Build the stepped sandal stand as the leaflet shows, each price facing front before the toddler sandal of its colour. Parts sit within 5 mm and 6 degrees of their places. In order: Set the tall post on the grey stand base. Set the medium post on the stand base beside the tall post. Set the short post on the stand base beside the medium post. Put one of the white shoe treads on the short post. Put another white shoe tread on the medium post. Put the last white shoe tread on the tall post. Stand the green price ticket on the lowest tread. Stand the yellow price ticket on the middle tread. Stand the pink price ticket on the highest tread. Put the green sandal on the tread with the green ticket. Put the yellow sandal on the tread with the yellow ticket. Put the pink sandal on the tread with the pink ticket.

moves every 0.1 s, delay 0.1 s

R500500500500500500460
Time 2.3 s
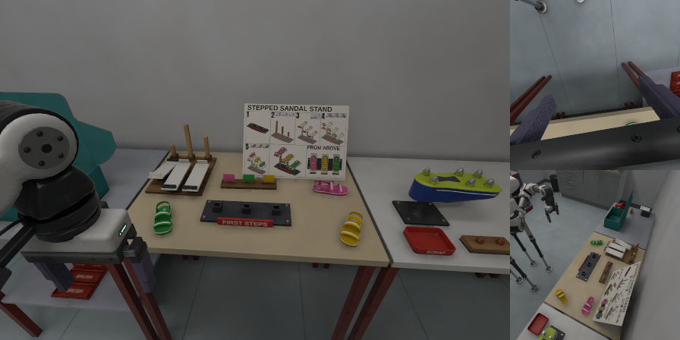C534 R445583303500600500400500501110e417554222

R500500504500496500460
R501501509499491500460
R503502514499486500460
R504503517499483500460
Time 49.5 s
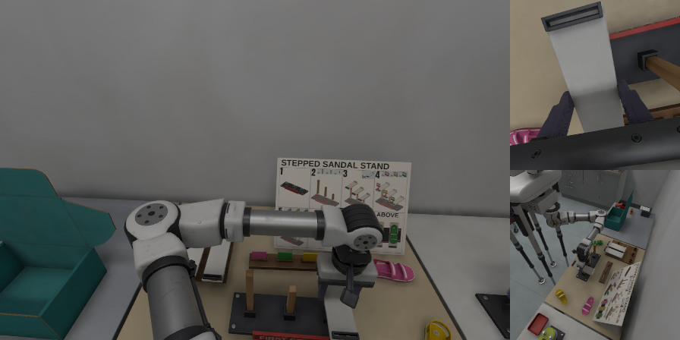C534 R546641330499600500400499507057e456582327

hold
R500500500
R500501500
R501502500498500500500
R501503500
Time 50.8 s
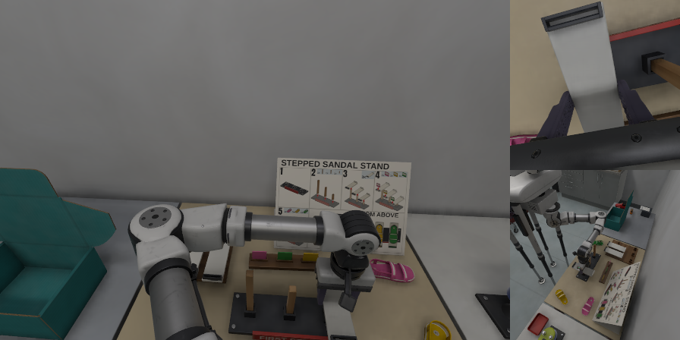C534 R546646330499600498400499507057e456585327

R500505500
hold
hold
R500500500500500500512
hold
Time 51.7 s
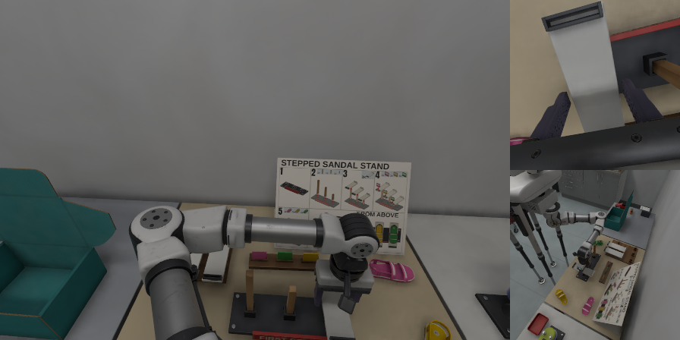C534 R546647330499600498400499507069e456586327

R500484500500497500500
R497478501500492500500
R495477503500487500500e495491498
R492479505500483500500e492493496
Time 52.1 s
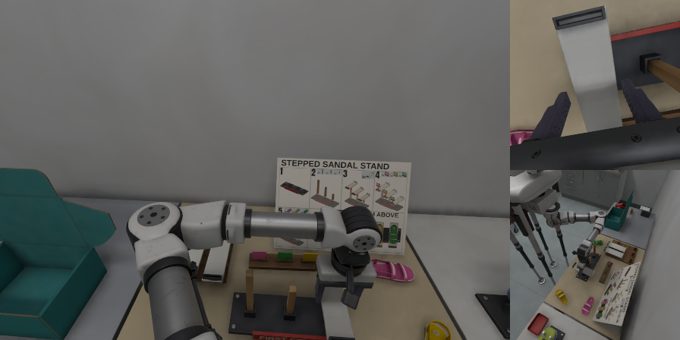C534 R546641330499600498400499501069e456583327

R488481507500481500500
R485483509500481500500
R483486511500481500500
R482488512500481500500
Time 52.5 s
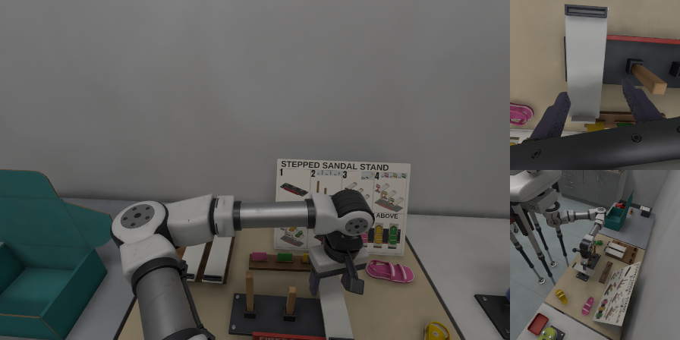C534 R541634333500600498403499474069e451580324

R481491512500481500500
R480494513500481500500
R480496513500482501500
R480497513500482501500
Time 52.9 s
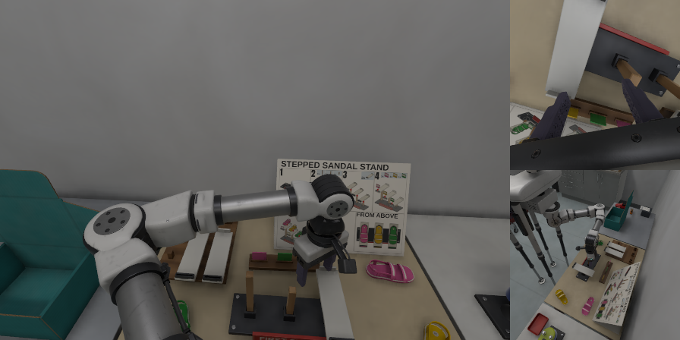C534 R533630338501600499415500448069e444578319

R479498513500481500500
R479498513500481500500
R479499513500482500500
R479499513500482500500
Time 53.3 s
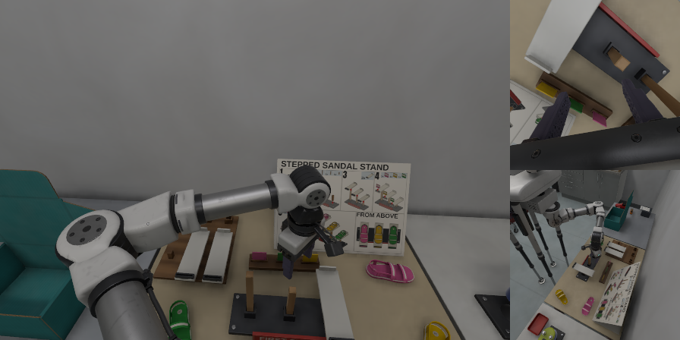C534 R523629344501600498433499426069e438577314

R479500514500481500500
R479500514500481500500
R479499513500481501500
R480499513500481501500e493501492
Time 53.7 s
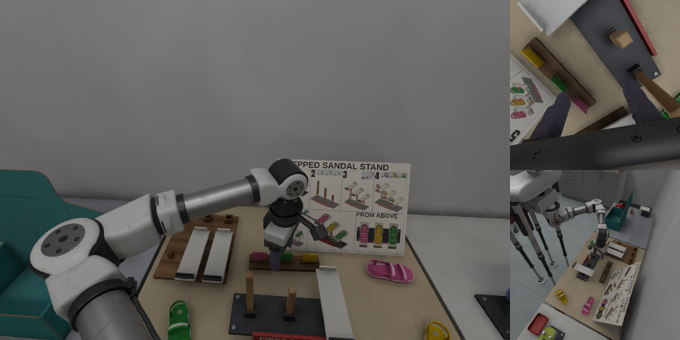C534 R514628350501600499456499410069e433576309

R480499513500481500500
R479499513501482500500
R479499513501482500500
R479500513500481500500
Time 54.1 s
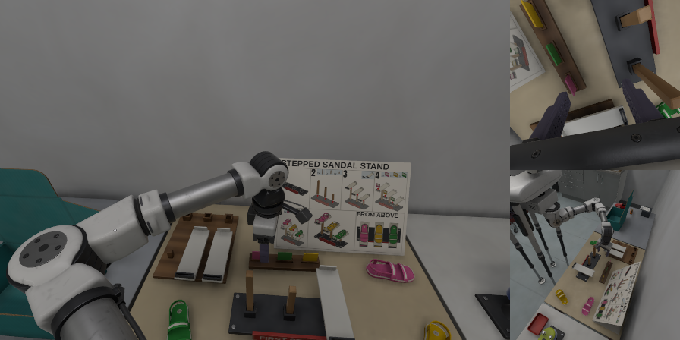C534 R505627355501600499483499401069e430576305

R479500514500481500500
R479499514500481501500
R479499513500481501500
R479499513500482500500
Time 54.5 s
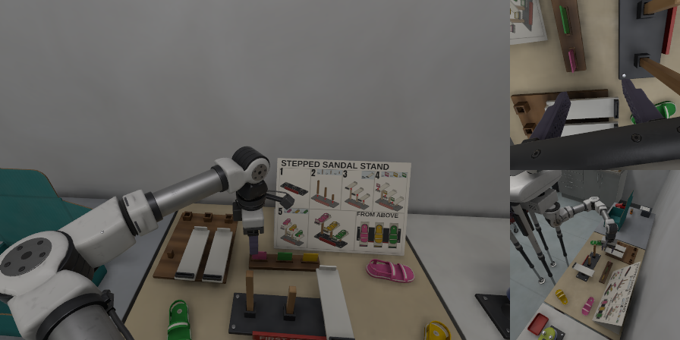C534 R496627361501600500512499401069e427575302

R479499513500482500500
R479500513500481500500
R479500514500481500500
R479499514500481501500
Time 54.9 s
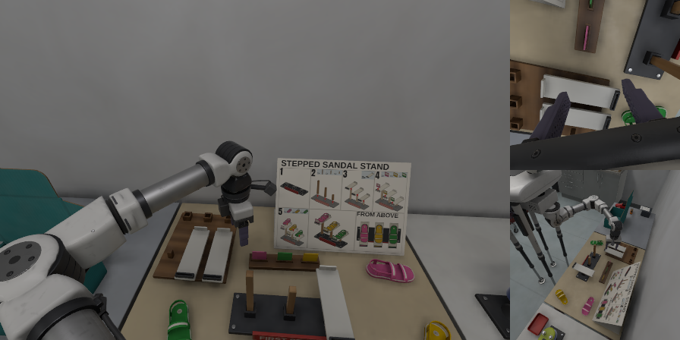C534 R487627367501600500539499408069e426574300

R479499513500482501500
R479499513500482500500
R479500513500481500500
R479500514500481500500
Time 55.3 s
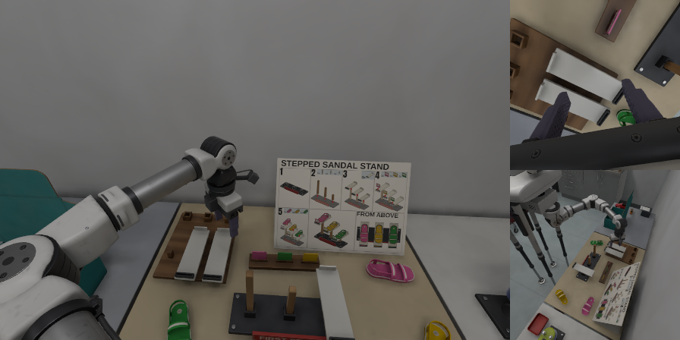C534 R477626373501600500563499423069e425573298

R479499514501481501500
R480499513501481501500
R479499513500482500500
R479500513500482500500e501502502
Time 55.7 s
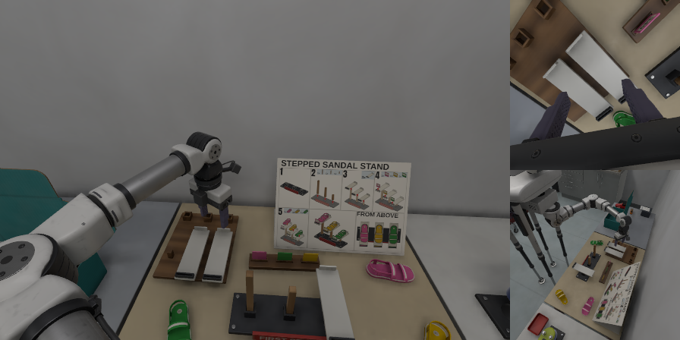C534 R468626378500600501583500444069e425572298

R479500513500481500500e502503504
R480499513500481500500
R479499513500482501500
R481500512500483501500
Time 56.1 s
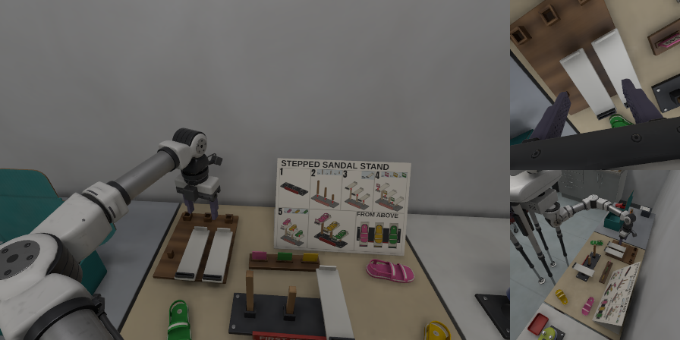C534 R459626384501600500595499469069e426573299

R483500511500485500500
R489499507500490500500
R496499503
hold
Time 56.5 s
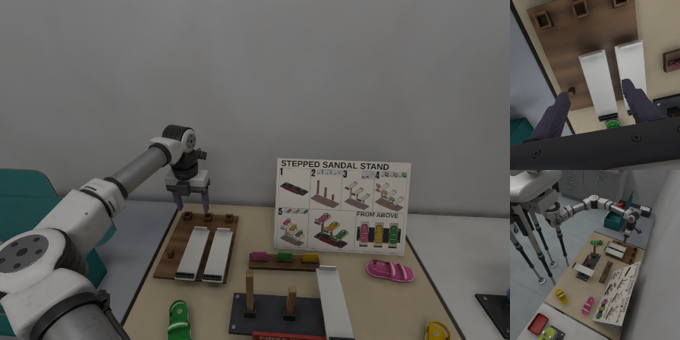C534 R452626388500600500600500491069e427573301

R500500500
hold
R499506496
R499515491
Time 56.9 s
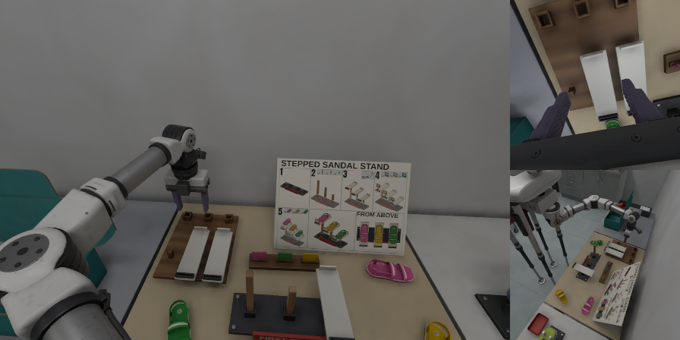C534 R452626388500600500600500491069e427573301

R499525485
R499533481
R499537478
R498539476
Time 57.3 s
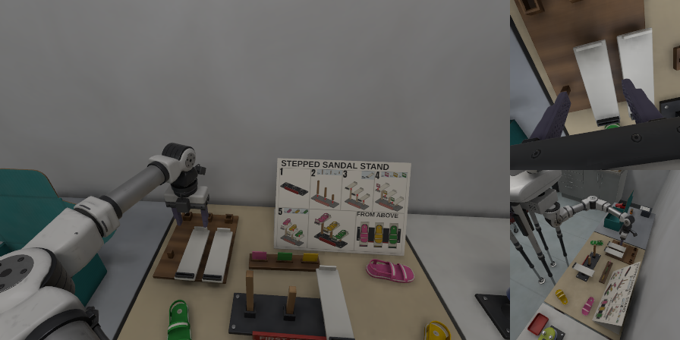C534 R451638382500600500600500491069e423577296

R499538479
R499536485
R500530492500499500500
R500522497
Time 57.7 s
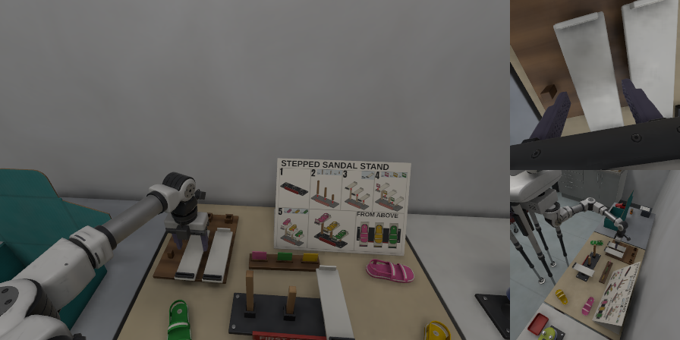C534 R450654374500600500600500491069e419585289

R500513499
R500505500
hold
hold
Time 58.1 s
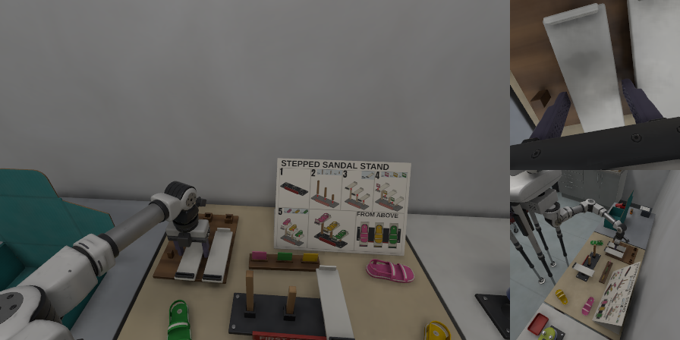C534 R450659373500600500600500492069e419588289

R500500500500500500460
R500500500500500500460
R500500500500500500460
hold
R500500500500500500460
R500500500500500500490
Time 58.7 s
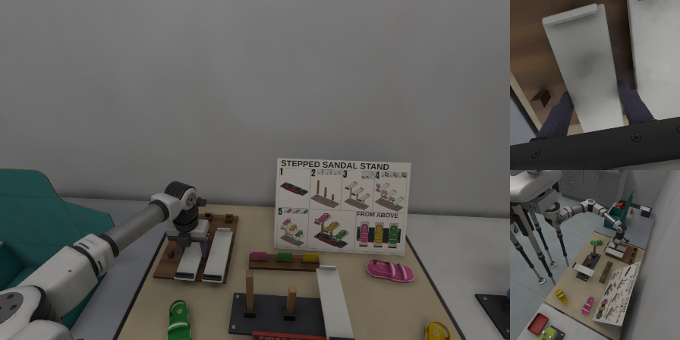C534 R450659373500600500600500492057e419588289

R500497500500500500490
R500486500500500500490
R500472500
R502460499e498484497
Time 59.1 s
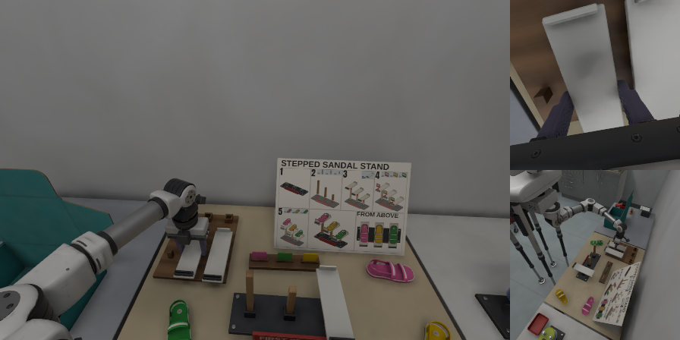C534 R451655373500600500600500492057e419587289

R504454497
R510451493
R516451490
R525455485
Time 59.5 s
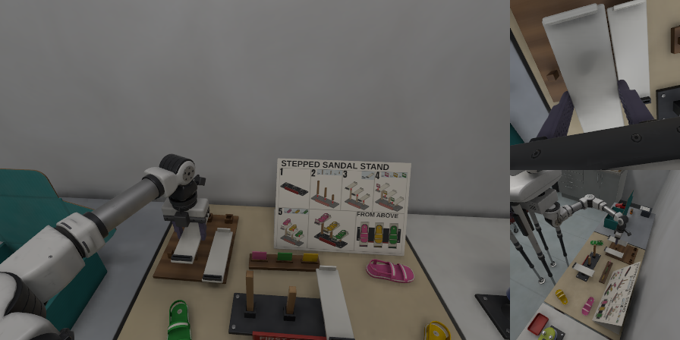C534 R454635371500600501600500492057e418578288

R533462480
R539473476
R544481474
R546488473499500500500
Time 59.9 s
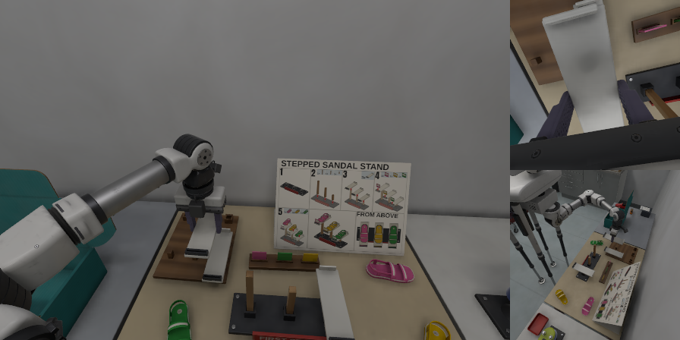C534 R469620362500600501600500492057e419569287

R547492472
R548493472
R547493472500500500500e510494515
R547493472
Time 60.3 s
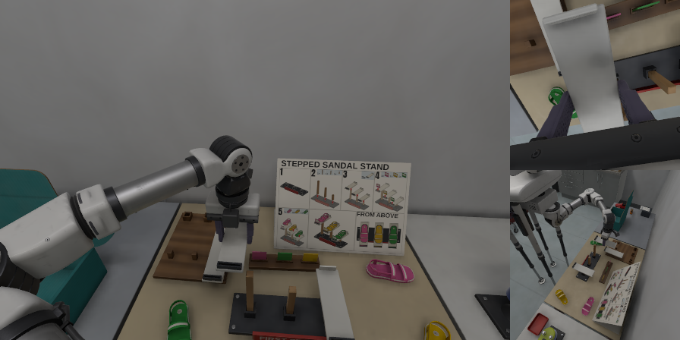C534 R489616351500600501600501492057e421564290

R547495472
R547499472
R546505473499499500500
R540518477
